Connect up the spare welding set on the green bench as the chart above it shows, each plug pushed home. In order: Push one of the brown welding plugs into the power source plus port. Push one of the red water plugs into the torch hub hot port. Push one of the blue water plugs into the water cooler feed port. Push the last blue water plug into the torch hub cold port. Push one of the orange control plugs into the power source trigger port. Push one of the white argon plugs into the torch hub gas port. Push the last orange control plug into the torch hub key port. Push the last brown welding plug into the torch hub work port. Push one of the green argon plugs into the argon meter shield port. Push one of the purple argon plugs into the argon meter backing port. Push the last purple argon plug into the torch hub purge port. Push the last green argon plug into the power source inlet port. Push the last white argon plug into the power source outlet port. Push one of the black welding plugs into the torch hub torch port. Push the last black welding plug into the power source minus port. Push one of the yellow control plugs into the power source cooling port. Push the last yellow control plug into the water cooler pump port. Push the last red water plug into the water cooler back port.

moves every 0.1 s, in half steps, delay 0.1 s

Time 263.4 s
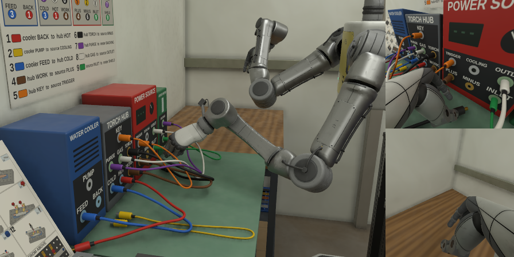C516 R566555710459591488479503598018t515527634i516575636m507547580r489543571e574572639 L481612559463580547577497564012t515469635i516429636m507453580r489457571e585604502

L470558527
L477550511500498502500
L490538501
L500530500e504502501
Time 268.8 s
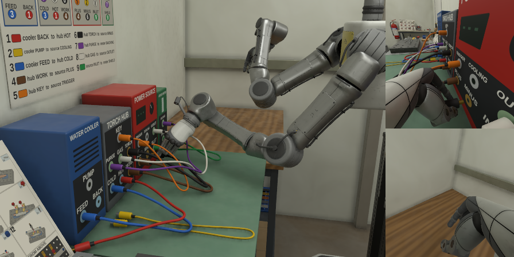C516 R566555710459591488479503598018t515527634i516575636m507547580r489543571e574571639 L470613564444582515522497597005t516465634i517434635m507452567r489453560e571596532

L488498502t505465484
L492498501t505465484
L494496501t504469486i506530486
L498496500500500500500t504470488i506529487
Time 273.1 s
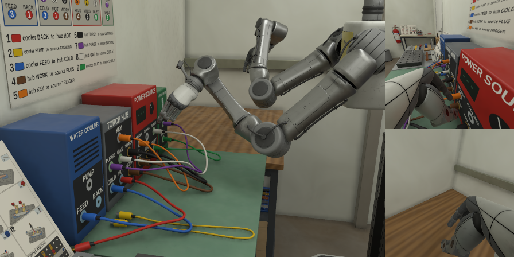C516 R566555710459591488479503598018t515527634i516575636m507547580r489543571e574572639 L474576556444582515523497597010t515468634i517431635m507453580r489457572e561588528

L495488394500500502500e515516465
L492496392e523522478
L493498394
L495500394
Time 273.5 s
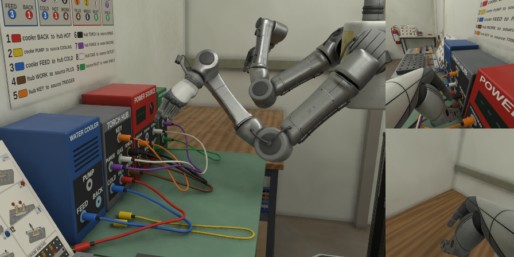C516 R566555710459591488479503598018t515527634i516575636m507547580r489543571e574571639 L473574534444581516523497597010t515468634i517431635m507453580r489457572e564592521

L494500392
L492498392
L493498394e509500436
L495498394501500504500e511498434
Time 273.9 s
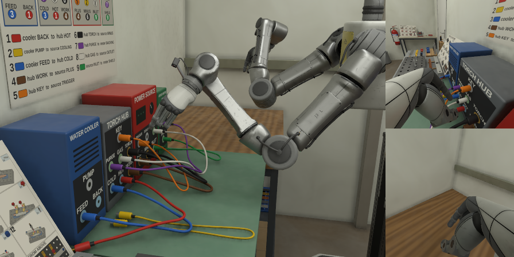C516 R565555710459591488479503598018t515527634i516575636m507547580r489543571e574571639 L471574509444581516523497597010t515468634i517431635m507453580r489457572e566593508

L495498394e513496435
L493498396e512494442
L493506398e514496445
L496522402e523500448
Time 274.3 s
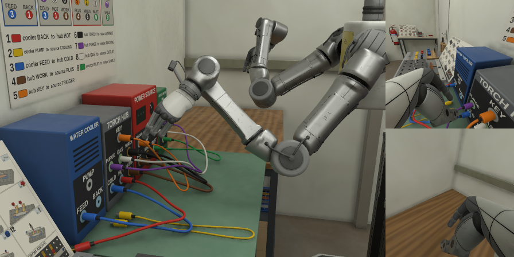C516 R566555710459591488479503598018t515527634i516575636m507547580r489543571e574572639 L469575487443580517523497597010t515468634i517431635m507453580r489457572e569592495

L497550426e535512463
L499578454e544526482
L501596480e548534497
L501604494498500502500e547534505
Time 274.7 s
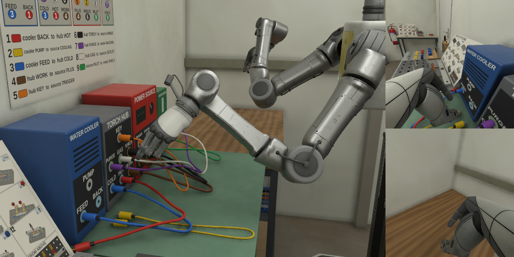C516 R566555710459591488479503598018t515527634i516575636m507547580r489543571e574572639 L468587476443580517523496597010t515468634i517431635m507453580r489457572e578596489

L502606500e544532510
L504606499e540528510
L504574499
L504534501
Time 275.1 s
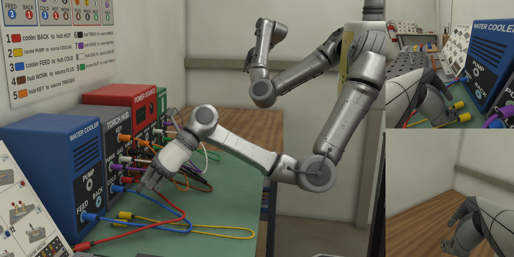C516 R565555710459591488479503598018t515527634i516575636m507547580r489543571e574571639 L468608474442580516523497597010t515468634i517431635m507453580r489457572e586602491

L503504504
hold
hold
hold
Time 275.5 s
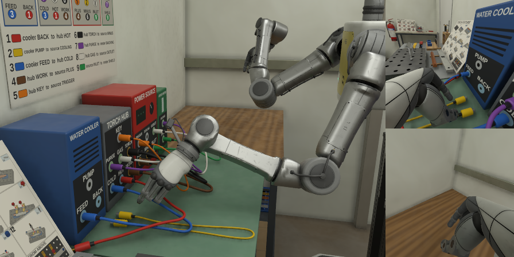C516 R565555710459591488479503598018t515527634i516575636m507547580r489543571e574572639 L468610475442580516523497597010t515468634i517431635m507453580r489457572e586602491

hold
L503496504
hold
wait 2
L471518508
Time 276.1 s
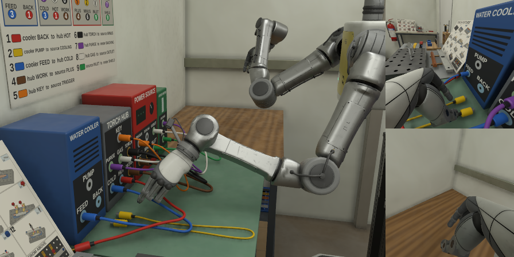C516 R565555710459591488479503598018t515527634i516575636m507547580r489543571e574572639 L469610475442580516523497597010t515468634i517431635m507453580r489457572e586602491

L441540515
L440552517
L456554515
L477544509
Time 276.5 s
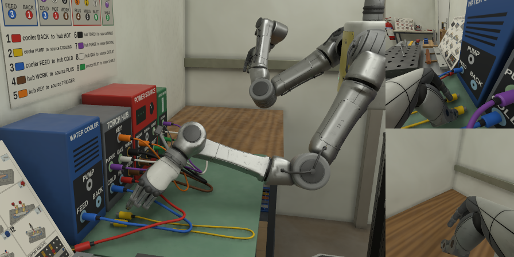C516 R565555710459591488479503598018t515527634i516575636m507547580r489543571e574572639 L457621478443580516523497597010t515468634i517431635m507453580r489457572e579599496

L494530503
L502512500
hold
L500498502
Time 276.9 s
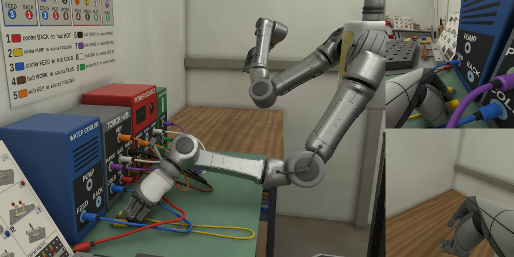C516 R566555710459591489479503598018t515527634i516575636m507547580r489543571e574571639 L456625478442580516523497597010t515468634i517431635m507453580r489457572e579599497

hold
hold
Lt501498500i500501500
Lt501494500i500504500
L502498500
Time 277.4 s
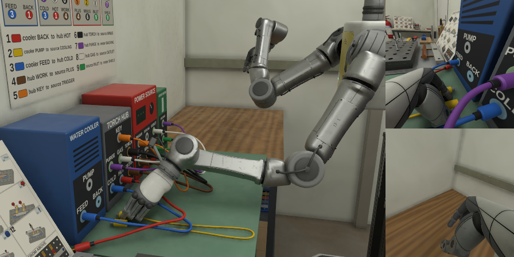C516 R565555710459591488479503598018t515527634i516575636m507547580r489543571e574572639 L456625478442580516523497597009t516467634i517431635m507453580r489457572e579599497

Lt501495500i500505500
Lt501494498i501506498r500500499
Lt502483494i503517494m500500497r500500497
Lt503472488i505527488
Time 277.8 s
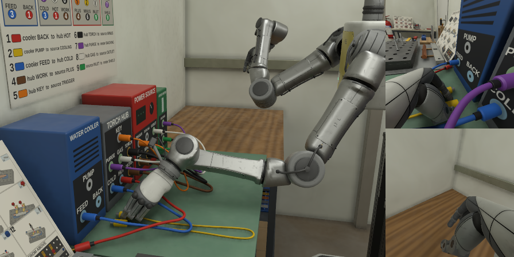C516 R566555710459591488479503598018t515527634i516575636m507547580r489543571e574572639 L456625478442580516523497597004t516464634i517434635m507453580r489457571e579599497

Lt503470487i505528487m500500496r500500497
L502498502t503470487i505529487m500500497r500500497
Lt503471488m500500497r500500497
Lt503471488m500500497r500500497
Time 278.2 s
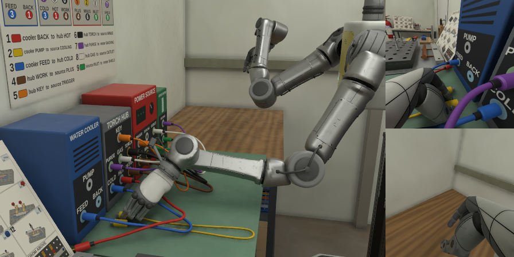C516 R565555710459591488479503598018t515527634i516575636m507547580r489543571e574572639 L456625478442580516523497597002t516462634i518434635m507453576r489456567e579599497

Lt503471487m500500497r500499497
Lt503471487m500500497r500499497
L502494500t503471487m500500497r500499497
L506470499t503471488m500500497r500499497e497494490
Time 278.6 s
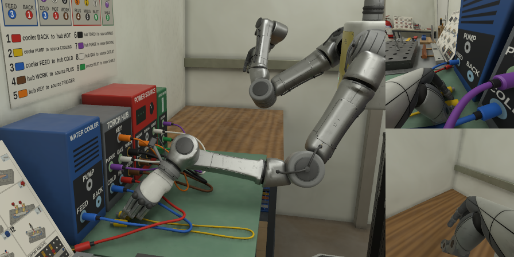C516 R565555710459591488479503598018t515527634i516575636m507547580r489543571e574572639 L456625478442580516523497597002t516462634i519434635m507453572r489456563e579599497

L510444499t504471488m500500497e494492485
L516418498t504471487m500499498r500499499
L520404501t504471487m500499498r500499499
L521394505t504471487
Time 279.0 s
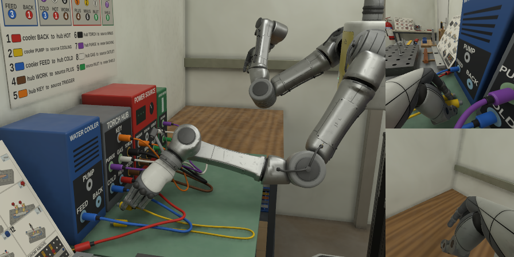C516 R565555710459591489479503598018t515527634i516575636m507547580r489543571e574572639 L459610478442580516523497597002t516462634i519435635m507452568r489454561e578598494

L521390507t504471487e477480493
L523392517t504471488e471478496
L522394527t504471488e466478505
L523400545500498500500t504471488e460478518
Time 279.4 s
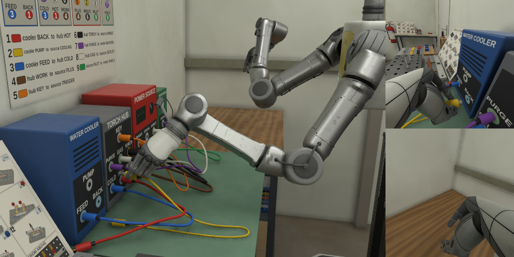C516 R565555710459591489479503598018t515527634i516575636m507547580r489543571e574572639 L462591480442580516523497597002t517462634i519434635m507452567r489454560e573595494

L523408559t504471487
L523428577t504471487
L523446592500500498500t505471487
L523468602t505471487e478494558
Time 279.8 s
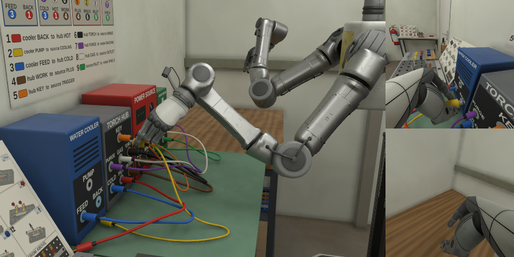C516 R565555710459591489479503598018t515527634i516575636m507547580r489543571e574572639 L467574495441579515522498597002t517462634i519434635m507452567r489454560e567592501

L524484608t505471488e486500559
L522496610e493502562
L522500610e495504565
L520508610e499504565
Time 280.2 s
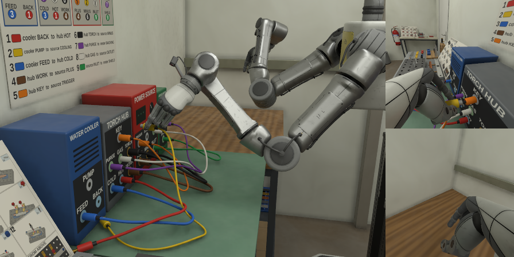C516 R565555710459591489479503598018t515527634i516575636m507547580r489543571e574571639 L471572515441580515522498598002t516462634i519434635m507452567r489454560e565593514

L518516611e503506564
L517524607e507506564
L515530603e511506561
L515534603e513504559
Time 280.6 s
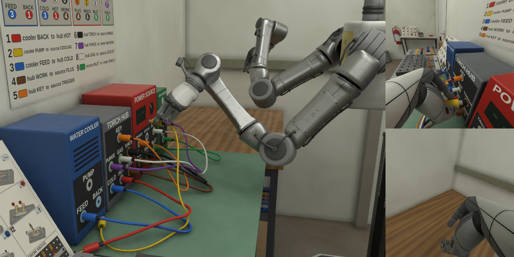C516 R565555710459591488479503598018t515527634i516575636m507547580r489543571e574572639 L474576537442580515522498598002t516462634i519434635m507452567r489454560e567594527

L512538599
L507552588502500498500
L496568573501502494500
L481566553
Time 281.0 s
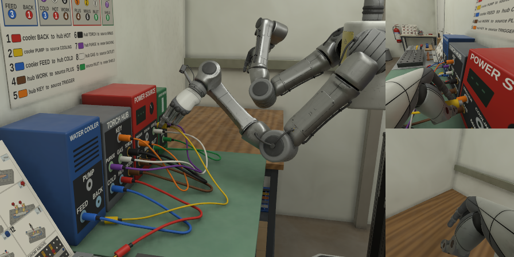C516 R566555710459591488479503598018t515527634i516575636m507547580r489543571e574572639 L475586557443581515522497598002t516462634i519434635m507452567r489454560e571595537

L469552535
L476528516500500498500
L492510503
L502498498
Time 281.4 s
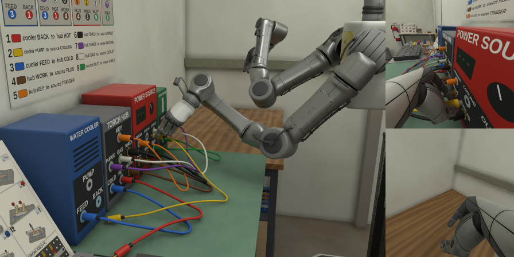C516 R565555710459591488479503598018t515527634i516575636m507547580r489543571e574572639 L470596564445582514522498598002t516462634i519434635m507452567r489454560e570594541

hold
hold
hold
L499498496
